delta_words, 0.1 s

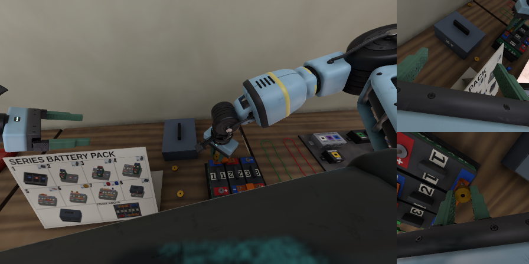R 73 461 274, 0 100 1, -75 -1 67, 25. L -340 281 258, 64 57 51, 62 0 -79, 110. Base. Camera 615, 0 75 66, 100 0 0

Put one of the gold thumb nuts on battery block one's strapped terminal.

R right 2 down 12 near 1 tipaway 0 close 24 L right 0 B500500500
